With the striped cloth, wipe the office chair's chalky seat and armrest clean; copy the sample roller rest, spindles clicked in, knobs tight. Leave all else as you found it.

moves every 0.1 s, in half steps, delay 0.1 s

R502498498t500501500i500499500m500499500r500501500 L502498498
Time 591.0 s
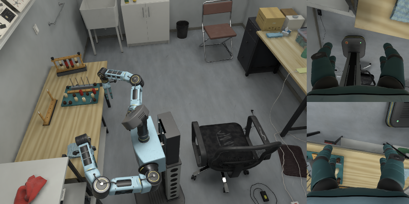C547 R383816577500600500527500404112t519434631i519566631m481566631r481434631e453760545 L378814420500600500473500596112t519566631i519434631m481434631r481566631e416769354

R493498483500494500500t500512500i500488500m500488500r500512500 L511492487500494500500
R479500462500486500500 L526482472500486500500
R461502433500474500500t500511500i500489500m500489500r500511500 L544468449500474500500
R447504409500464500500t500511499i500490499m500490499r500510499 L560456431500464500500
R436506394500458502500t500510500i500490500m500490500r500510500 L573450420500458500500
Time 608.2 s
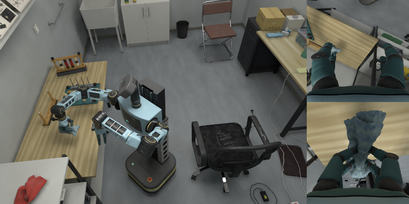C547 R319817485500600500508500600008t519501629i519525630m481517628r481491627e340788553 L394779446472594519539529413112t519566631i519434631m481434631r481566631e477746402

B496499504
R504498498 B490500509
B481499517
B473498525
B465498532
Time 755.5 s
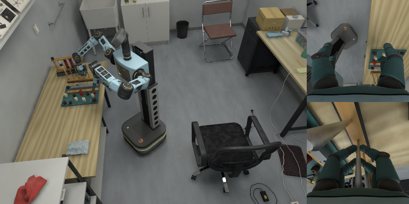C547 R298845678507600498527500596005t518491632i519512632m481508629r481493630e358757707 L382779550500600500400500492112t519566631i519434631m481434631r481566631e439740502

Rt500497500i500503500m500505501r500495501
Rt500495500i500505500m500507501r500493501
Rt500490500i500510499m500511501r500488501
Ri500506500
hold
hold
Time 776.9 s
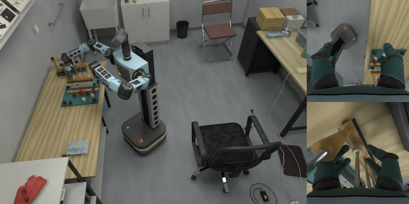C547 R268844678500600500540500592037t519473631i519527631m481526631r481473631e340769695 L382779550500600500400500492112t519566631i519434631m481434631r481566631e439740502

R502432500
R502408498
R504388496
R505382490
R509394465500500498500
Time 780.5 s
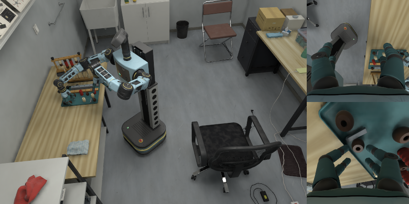C547 R283856593519598492540500592037t519473631i519526631m481526631r481474631e326790651 L382779550500600500400500492112t519566631i519434631m481434631r481566631e439740502

hold
hold
Rt500506500i500495500m500495500r500506500
hold
Rt500506500i500495500m500495500r500506500
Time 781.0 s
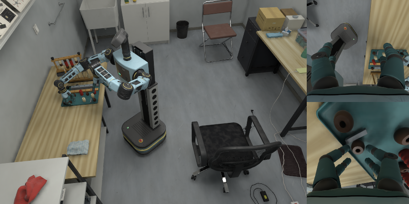C547 R283857593519598492540500592030t519478631i519523631m481523631r481477631e326791652 L382779550500600500400500492112t519566631i519434631m481434631r481566631e439740502

Rt500502500i500494500m500495500r500505500
Ri500498500m500499500r500502500
Rt500505498i500493498m500495498r500506498
Rt500509497i500489496m500491497r500510496
Rt500510497i500486495m500489496r500512496
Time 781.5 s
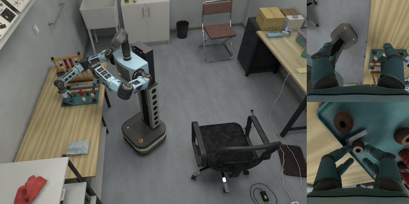C547 R283857593519598492540500592026t519480631i519522631m481515629r481487629e326791652 L382779550500600500400500492112t519566631i519434631m481434631r481566631e439740502

R502488500i500486495
R502470500t500510497i500485495m500494498r500505498
R503448516500498500500m500497499
R504432545500496500500m500499500
R506428579500494500500
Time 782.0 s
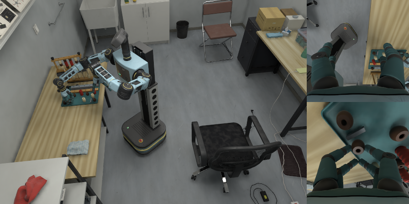C547 R283850595519598492539500592025t519480631i519522631m481508627r481493627e325788656 L382779550500600500400500492112t519566631i519434631m481434631r481566631e439740502

R506432603500492500500
R506440617500492500500
R506444621500492498500
R506446623500492498500
R506446623500490498500
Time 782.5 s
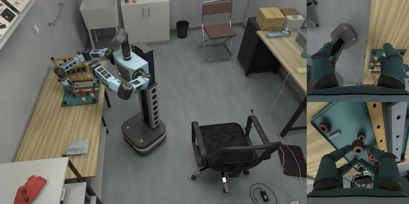C547 R284836620519598493534501594025t519480631i519522631m481509627r481493627e329780677 L382779550500600500400500492112t519566631i519434631m481434631r481566631e439740502

R506444623500490498500
R506444623500490498500
R506446623502492498500
R506446623502492498500
R506446623502492500500
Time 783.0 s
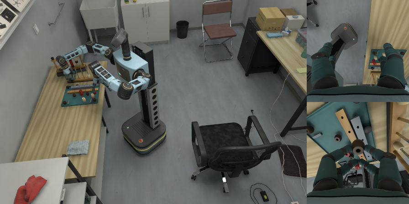C547 R284825647519598494527501596025t519480631i519522631m481509627r481493627e338770692 L382779550500600500400500492112t519566631i519434631m481434631r481566631e439740502

R506444623500490500500
R506444623500490500500
R506446623502490498500
R505464605
R504496571502496498500
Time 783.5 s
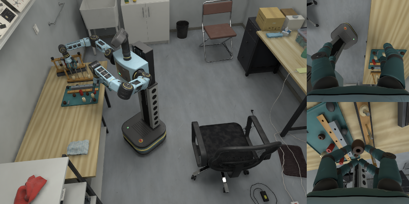C547 R285814673520598495521501598025t519480631i519522631m481509627r481493627e347761700 L382779550500600500400500492112t519566631i519434631m481434631r481566631e439740502

R505518539
R503516514500498500500
R504506504
hold
hold
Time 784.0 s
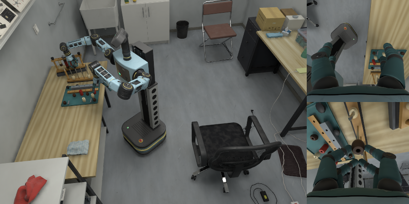C547 R285816678520598495519501598025t519480631i519522631m481509627r481493627e348760701 L382779550500600500400500492112t519566631i519434631m481434631r481566631e439740502

hold
R502504498
R502510498
R502514498
R502518498
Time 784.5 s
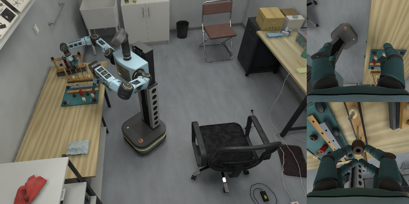C547 R285818678520598495519501598025t519480631i519522631m481509627r481493627e348761701 L382779550500600500400500492112t519566631i519434631m481434631r481566631e439740502

R504530498
R504548498
R504566500
R502578500
R502584500
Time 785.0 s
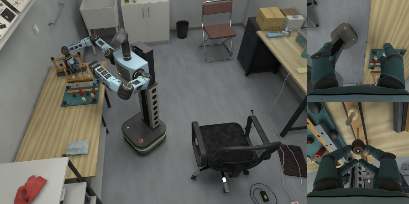C547 R285830678521598495519500598025t519480631i519522631m481509627r481493627e347762700 L382779550500600500400500492112t519566631i519434631m481434631r481566631e439740502

R502584500
R502570500
R502552500
R504528500
hold
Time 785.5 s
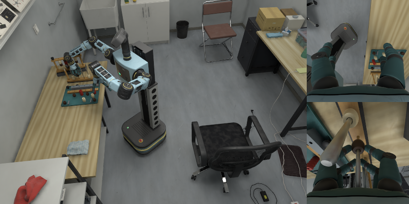C547 R285844678521598495519501598025t518480631i519522631m481509627r481493627e344765698 L382779550500600500400500492112t519566631i519434631m481434631r481566631e439740502

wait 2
Rt500507498i500489496
Rt500502499i500496499
Rt500499500i500501500m500501500r500499500
Rt500497500i500503500m500503500r500497500
Rt500495500i500505500m500506501r500494501
Rt500493500i500507500m500513503r500486503
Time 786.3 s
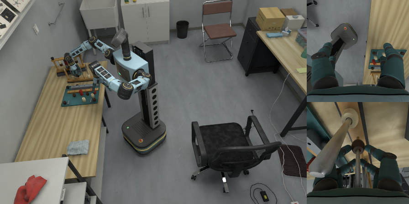C547 R285844678520598495519501598030t518477631i519524631m481510627r481492627e344765699 L382779550500600500400500492112t519566631i519434631m481434631r481566631e439740502

Rt500496500i500503500m500513503r500485503
Rm500511503r500487503
R502496498i500499500m500507501r500492502
R502482498r500495501
R502464498m500503500
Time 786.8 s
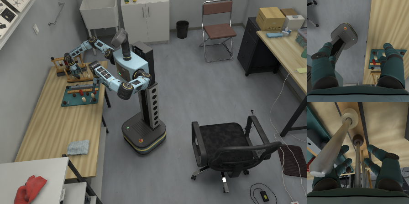C547 R285844678520598495519501598039t518473631i519528631m481525631r481475631e344765699 L382779550500600500400500492112t519566631i519434631m481434631r481566631e439740502

R502436500
R504412500
R504394500
R504386496
R512394477502498500500e509496507
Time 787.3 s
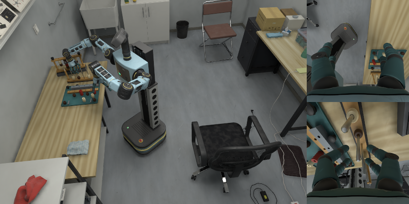C547 R285825678520598496519501598039t518473631i519528631m481527631r481474631e348761701 L382779550500600500400500492112t519566631i519434631m481434631r481566631e439740502

R520412451502494502500
R530448424502490504500
R538486405500486504500
R541520395500484504500
R541542395500484504500
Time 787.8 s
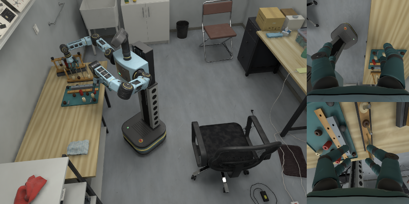C547 R290815664517599498513500599039t518473631i519528631m481527631r481474631e348761701 L382779550500600500400500492112t519566631i519434631m481434631r481566631e439740502

R539554397500486506500
R540560399498486506500
R540562401498486506500
R540560401498486506500
R538560401500486506500
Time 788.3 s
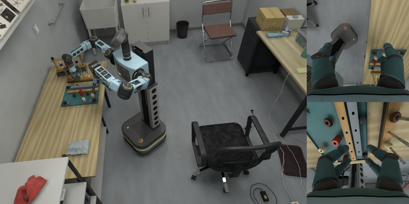C547 R298827642513599500502500600039t518473631i519528631m481527631r481474631e342766697 L382779550500600500400500492112t519566631i519434631m481434631r481566631e439740502

R538558403499486508500
R533550418500488506500
R527536436498490504500
R517520463498494504500
hold
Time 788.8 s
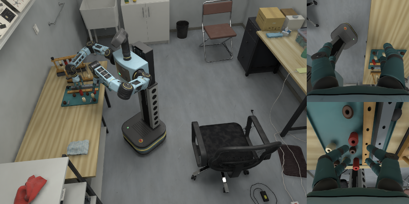C547 R304838624509600501493499600039t518473631i519528631m481527631r481474631e336774689 L382779550500600500400500492112t519566631i519434631m481434631r481566631e439740502

hold
hold
hold
R502520500
R502540500
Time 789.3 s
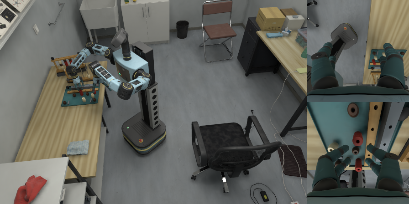C547 R305840623508600501492500600039t518473631i519528631m481527631r481474631e336774689 L382779550500600500400500492112t519566631i519434631m481434631r481566631e439740502

R502554500
R502552500500500500500
R502540500
R502526500
R502512500
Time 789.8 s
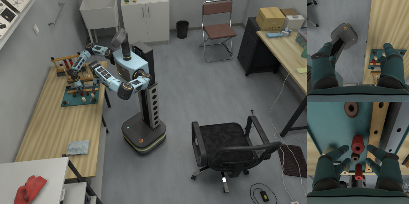C547 R305850623509600501492500600039t518473631i519528631m481527631r481474631e335777688 L382779550500600500400500492112t519566631i519434631m481434631r481566631e439740502

hold
hold
hold
Rt500510500i500494499m500491500r500504500
hold
Rt500505500i500495500m500496500r500504500
